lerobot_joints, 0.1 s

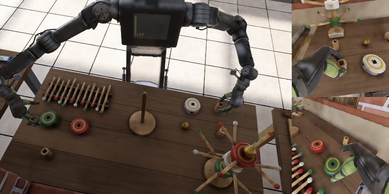R joints 21 60 -1 47 102 -85 -46, 411 -536 97, -15 49 -86, 95 31 1, 96, tips 15 -12 123, 23 106 124, 6 106 125, -10 40 66, -22 39 60. L joints -44 52 32 108 94 -48 -7, 313 401 65, 0 -51 -86, -100 -3 2, 29, tips 15 -23 124, 24 -66 126, 6 -68 125, -10 -40 62, -21 -40 56. Torso joints 427. Base. Camera 893 -45 1073, -52 3 -85, -2 100 5
{"right_j1.pos": 21.3, "right_j2.pos": 60.0, "right_j3.pos": -1.3, "right_j4.pos": 47.5, "right_j5.pos": 102.0, "right_j6.pos": -85.5, "right_j7.pos": -46.2, "right_grip.pos": 100, "right_thumb_x.pos": 15.1, "right_thumb_y.pos": -12.3, "right_thumb_z.pos": 123.0, "right_index_x.pos": 23.2, "right_index_y.pos": 105.5, "right_index_z.pos": 124.3, "right_middle_x.pos": 5.9, "right_middle_y.pos": 106.3, "right_middle_z.pos": 125.3, "right_ring_x.pos": -9.8, "right_ring_y.pos": 40.1, "right_ring_z.pos": 66.1, "right_little_x.pos": -21.5, "right_little_y.pos": 38.6, "right_little_z.pos": 60.0, "left_j1.pos": -44.3, "left_j2.pos": 52.0, "left_j3.pos": 31.6, "left_j4.pos": 108.3, "left_j5.pos": 93.9, "left_j6.pos": -47.7, "left_j7.pos": -6.8, "left_grip.pos": 30, "left_thumb_x.pos": 15.2, "left_thumb_y.pos": -23.1, "left_thumb_z.pos": 124.3, "left_index_x.pos": 23.8, "left_index_y.pos": -66.1, "left_index_z.pos": 125.7, "left_middle_x.pos": 5.8, "left_middle_y.pos": -67.6, "left_middle_z.pos": 124.9, "left_ring_x.pos": -9.8, "left_ring_y.pos": -40.2, "left_ring_z.pos": 62.0, "left_little_x.pos": -20.8, "left_little_y.pos": -39.8, "left_little_z.pos": 56.0, "t1.pos": 426.7, "forward.pos": 0.0, "left.pos": 0.0, "turn_left.pos": 0.0}

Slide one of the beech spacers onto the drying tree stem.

{"right_j1.pos": 21.4, "right_j2.pos": 60.0, "right_j3.pos": -1.4, "right_j4.pos": 47.4, "right_j5.pos": 102.0, "right_j6.pos": -85.5, "right_j7.pos": -46.2, "right_grip.pos": 100, "right_thumb_x.pos": 14.9, "right_thumb_y.pos": -12.0, "right_thumb_z.pos": 123.1, "right_index_x.pos": 22.6, "right_index_y.pos": 105.6, "right_index_z.pos": 124.3, "right_middle_x.pos": 5.5, "right_middle_y.pos": 106.3, "right_middle_z.pos": 125.3, "right_ring_x.pos": -9.9, "right_ring_y.pos": 40.1, "right_ring_z.pos": 65.9, "right_little_x.pos": -21.3, "right_little_y.pos": 38.6, "right_little_z.pos": 59.9, "left_j1.pos": -41.2, "left_j2.pos": 57.0, "left_j3.pos": 29.2, "left_j4.pos": 110.4, "left_j5.pos": 92.5, "left_j6.pos": -48.0, "left_j7.pos": 1.1, "left_grip.pos": 15, "left_thumb_x.pos": 17.1, "left_thumb_y.pos": -43.7, "left_thumb_z.pos": 119.2, "left_index_x.pos": 21.9, "left_index_y.pos": -54.2, "left_index_z.pos": 122.6, "left_middle_x.pos": 5.5, "left_middle_y.pos": -59.4, "left_middle_z.pos": 122.0, "left_ring_x.pos": -9.8, "left_ring_y.pos": -40.2, "left_ring_z.pos": 59.0, "left_little_x.pos": -20.4, "left_little_y.pos": -39.3, "left_little_z.pos": 54.6, "t1.pos": 426.7, "forward.pos": -0.2, "left.pos": 0.2, "turn_left.pos": 0.0}
